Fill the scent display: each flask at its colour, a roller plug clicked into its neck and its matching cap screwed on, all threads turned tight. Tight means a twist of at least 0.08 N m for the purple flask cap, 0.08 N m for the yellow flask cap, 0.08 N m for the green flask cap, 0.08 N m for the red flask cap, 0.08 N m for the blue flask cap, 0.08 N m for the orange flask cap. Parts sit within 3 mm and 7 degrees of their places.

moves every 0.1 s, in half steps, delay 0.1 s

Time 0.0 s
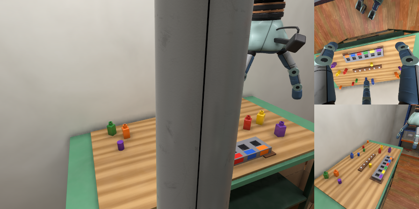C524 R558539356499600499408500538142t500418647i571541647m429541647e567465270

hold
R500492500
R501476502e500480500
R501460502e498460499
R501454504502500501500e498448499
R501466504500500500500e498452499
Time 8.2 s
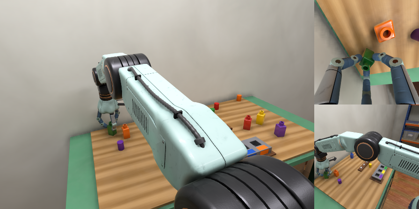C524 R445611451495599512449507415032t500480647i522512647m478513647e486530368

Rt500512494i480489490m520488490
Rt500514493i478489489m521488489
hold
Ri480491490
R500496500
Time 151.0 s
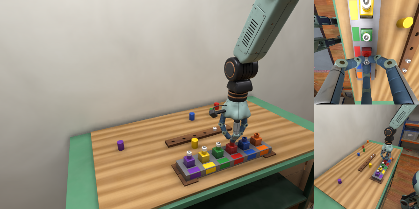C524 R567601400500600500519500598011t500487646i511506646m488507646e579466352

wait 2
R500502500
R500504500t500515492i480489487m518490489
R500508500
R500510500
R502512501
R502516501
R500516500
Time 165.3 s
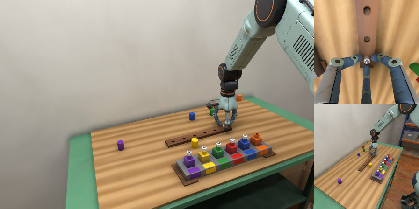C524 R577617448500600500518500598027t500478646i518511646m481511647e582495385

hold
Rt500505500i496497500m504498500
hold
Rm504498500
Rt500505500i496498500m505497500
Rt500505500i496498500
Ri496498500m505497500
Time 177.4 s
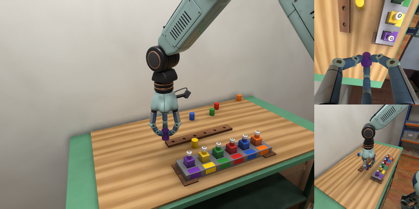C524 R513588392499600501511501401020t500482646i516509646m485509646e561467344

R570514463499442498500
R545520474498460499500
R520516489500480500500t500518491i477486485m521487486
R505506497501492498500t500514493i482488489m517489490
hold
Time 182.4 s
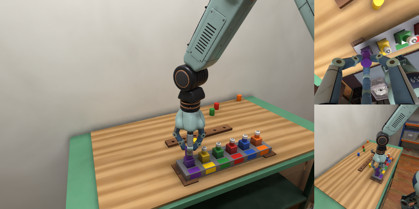C524 R526600385499600500581500441021t500480646i516509646m484509646e562468346

R498500499501462498500t500497500i503501500m498502500
R499500502501436498500t500496500i504502500m497502500
R499500502500410500500t500495500i506503500m495503500
R500500500500394500500t500497500
R500500500501388498500i502502500
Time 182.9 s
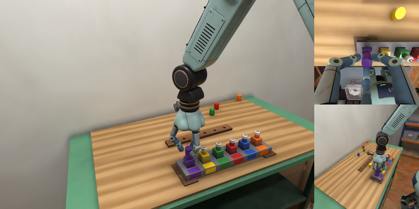C524 R526600385500600500600500503033t500475646i522512647m479512646e562468346

R500500500501386498500
R500500500500386500500
R500500500500386500500
R500500500501384498500
R500500500501386498500
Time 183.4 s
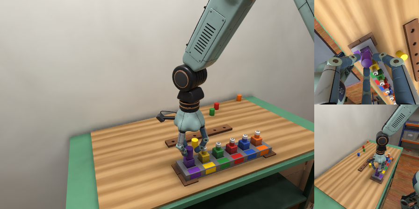C524 R526600385500600501545499589035t500475646i522513647m478512647e562468346

R500500500498386499500
R500500500498386499500
R500500500501384498500
R500500500501384498500
R500500500500386500500
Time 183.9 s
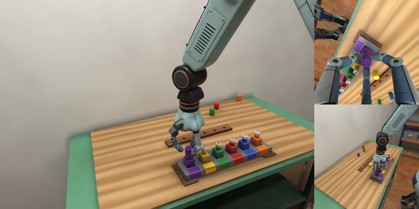C524 R526600385500600500443500582035t500475646i522513647m478512647e562468346

R500500500500386500500
R500500500501386498500
R500500500501384498500
R500500500501384498500
R500500500501386498500
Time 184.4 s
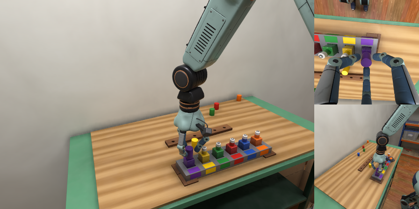C524 R526600385500600501401500489035t500475646i522513647m478512647e562468346

R500500500499386498500
R500500500499384498500
R500500500500386500500
R500500500500386500500
R500500500501386498500
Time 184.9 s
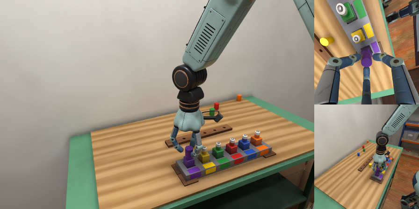C524 R526600385500600500462500407035t500475646i522513647m478512647e562468346

R500500500501384498500
R500500500500386500500
R500500500500394500500
R500500500500432500500
hold
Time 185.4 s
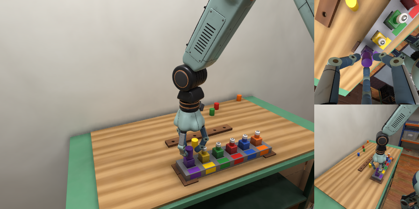C524 R526600385500600500552500414035t500475646i522513647m478512647e562468346

hold
R500500500500500500500
hold
Rt500504500i496497500m504498500
R500500500500504500500
R500500500500510500500t500504500i496497500m504498500
R500500500500518500500t500504500i495498500m504498500
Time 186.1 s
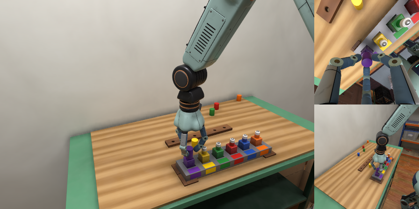C524 R526600385500600500550500413027t500479646i519510647m481511647e562468346

R500500500500528500500t500504500i495498500m504498500
R500500500500548500500t500504500i498499500m504498500
R500500500500570500500t500504498i494497497m505496497
R500502500500590500500t500511494i483491490m515490491
R500502500500604500500t500518490i474486483m524485484
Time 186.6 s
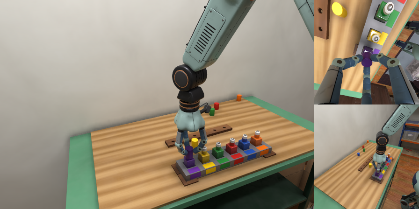C524 R526600385500600500499500400022t500481646i517509647m484509646e561468346

R499500502499610502500t500520489i473486482m525485483
R499500502501612502500i474486483
R500500500500614500500
R498500499500612500500
R498502499500612500500
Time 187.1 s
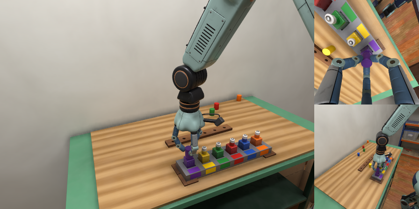C524 R526600385500600500413500451020t500482645i516509646m484509646e561468346

R500500500499612502500
R500500500499612502500
R500500500500612500500
R500500500500612500500
R500500500502612501500
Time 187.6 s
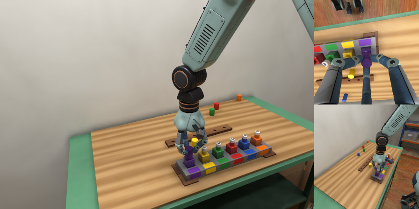C524 R526600385501600500414501551020t500482645i516509646m484509646e561468347

R500500500501612502500
R500500500499612502500
R500500500499612502500
R500500500500612500500
R500500500500614500500
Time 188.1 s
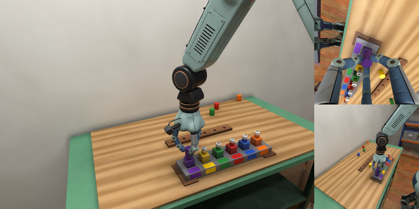C524 R526600385501600500502500600020t500482645i516509646m484509646e561468347

R498500499501612502500
R500500500501610502500
R500500500499614502500
R499500502500614500500
R500500500500612500500
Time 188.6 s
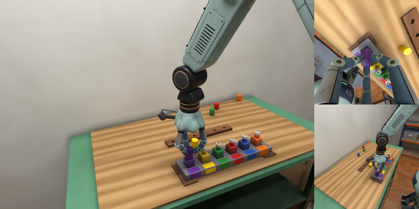C524 R526600385501600500588500547020t500482645i516509646m484509646e561468347

R498500499502612501500
R500500500502612501500
R500500500501610502500
R500500500499604502500
R500500500500566500500
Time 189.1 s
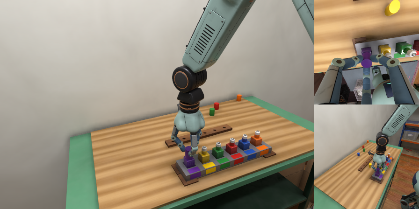C524 R526600385500600500586500450020t500482645i516509646m484509646e561468347

hold
R498500499500504500500t500516492i478488486m522488486
Rt500512494i482490490m518490489
hold
Rt500510496i486492493m514492493
R499500502502494501500t500504499i495497498m505497498
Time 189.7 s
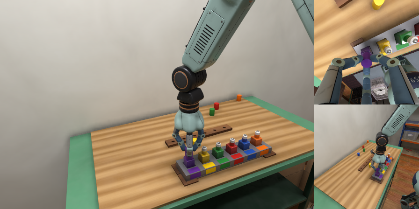C524 R526600385501600500580499440020t500482646i516509646m484509646e561468347

R500498500500486500500t500499500i501501500m499501500
R500498500500462500500t500497500i502502500m498502500
R500498500500436500500t500496500i503502500m497502500
R500498500500412500500
R500500500500394500500t500499500m498501500
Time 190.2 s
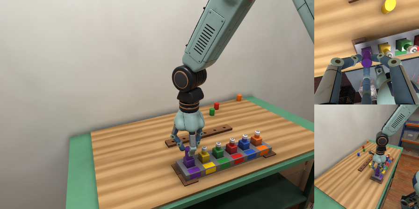C524 R526600385500600500596500473028t500478646i519511646m481511646e561468346

R500500500500386500500
R500500500500384500500t500499500i502501500m498501500
R500500500501386498500t500498500
R500500500501386498500
R500500500500386500500i501501500
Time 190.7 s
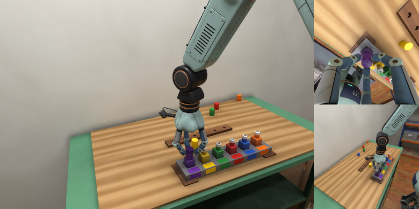C524 R526600385500600500571500571032t500476646i521512647m479512646e561468346

R500500500500386500500t500499500
R500500500501386498500m499500500
R500500500501386498500
R500500500500386500500
R500500500500386500500
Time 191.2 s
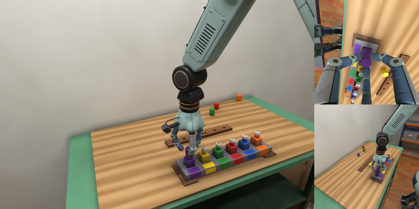C524 R526600385500600500471500596034t500475646i522513647m478512646e562468346

R500500500501386498500
R500500500501386498500
R500500500501386498500
R500500500501386498500
R500500500501384498500
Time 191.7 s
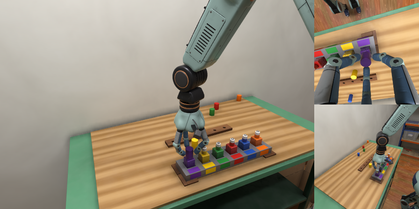C524 R526600385500600500402500521035t500475646i522513647m478512646e562468346

R500500500501386498500
R500500500500386500500
R500500500500386500500
R500500500501384498500
R500500500501384498500
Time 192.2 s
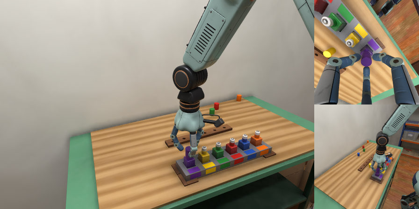C524 R526600385500600500435500424035t500475646i522513647m478512646e562468346

R500500500501384498500
R500500500500386500500
R500500500500388500500
R500500500502394501500
R500500500502434501500
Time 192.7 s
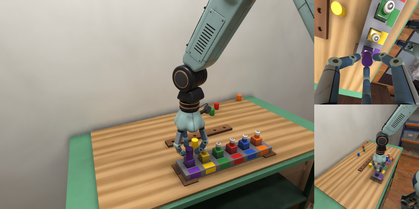C524 R526600385500600500536500407035t500475646i522513647m478512646e562468346

R500500500501476498500
hold
hold
R500500500499504502500t500504500i496497500m504498500
R501502498499510502500
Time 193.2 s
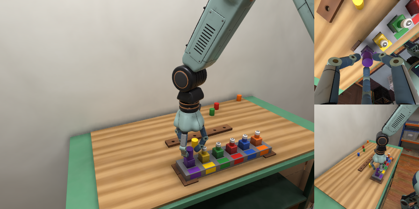C524 R526600385500600500553500415035t500475646i522513647m478512646e562468346

R501502498500518500500t500504500i496498500m504498500
R498500499498528499500t500504500i495498500m504498500
R498500499498548499500t500504500i495498500m504498500
R500502500500570500500t500504500i499500500m504498500
R500502500500590500500t500503498i494497497m506496497
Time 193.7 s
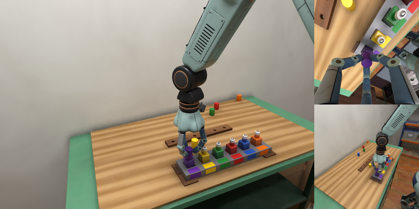C524 R526600385500600500525500403024t500481647i517510647m483510647e561468346

R500502500499604502500t500511494i483491490m515491491
R500502500499610502500t500518490i474486483m523486484
R500502500500612500500t500520490i473485482m525485483
R500500500500612500500t500519490i474486483
R500500500500612500500m524486484
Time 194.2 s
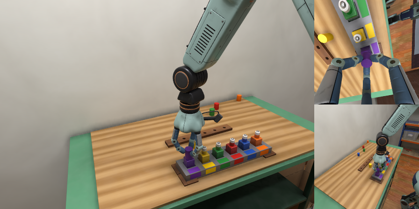C524 R526601385500600500433500426020t500482645i516509646m485509646e561468347

R500500500499612502500
R498500499499612502500
R498500499498614501500
R500500500498612501500
R500500500500612500500
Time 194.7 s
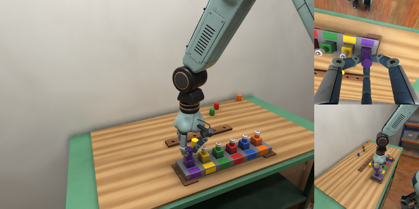C524 R526601385500600500402500522020t500482645i516509646m484509646e561468347

R500500500500612500500
R498500499499612502500
R500500500499612502500
R500500500499612502500
R500500500499612502500
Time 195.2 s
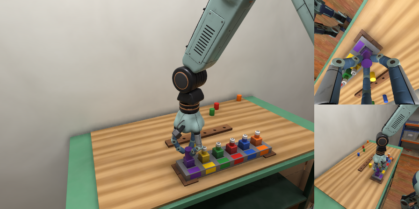C524 R526601385500600500471500596020t500482645i516509646m484509646e561468347

R498500499499610502500
R498500499499612502500
R500500500499614502500
R500500500499614502500
R500500500499612502500
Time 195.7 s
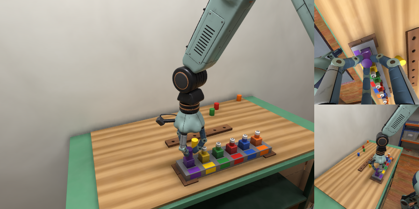C524 R526601385500600500568500573020t500482645i516509646m485509646e561468347

R498500499500612500500
R498500499500610500500
R500500500499612502500
R500500500499612502500
R500500500499606502500
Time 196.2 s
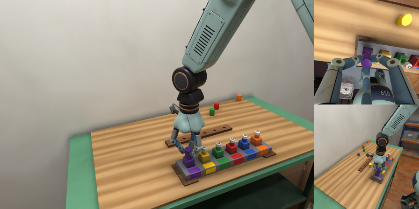C524 R526601385500600500597500477020t500482645i516509646m485509646e561468347

R500500500500566500500
R500500500500524500500
Rt500516492i477487486m521488487
Rt500513494i482490490m517490491
Rt500510496i486492493m513493494
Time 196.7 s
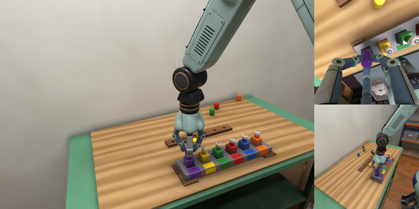C524 R526601385500600500581500441020t500482645i516509646m484509646e561468347

R500500500500494500500t500504499i495497498m505497498
R499498502500486500500t500499500i501500500m499500500
R499498502500462500500t500497500i502502500m498502500
R500498500500434500500t500496499i503502499m497502499
R500498500500408500500
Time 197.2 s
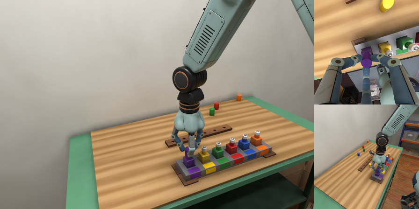C524 R526600385500600500594500466026t500478646i518511646m482510646e561468347

R500500500501392498500t500499500i502501500
R500500500501384498500m499501500
R500500500500384500500t500500501i502501501m498501501
R500500500500382500500t500498501m498501501
R500500500500382500500
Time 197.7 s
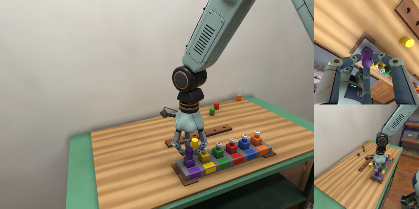C524 R526600385500600500575500566031t500477646i521512646m479512646e561468347

R500500500500382500500
R500500500501382498500t500499500m499501500
R500500500501382498500
R500500500500382500500
R500500500500382500500
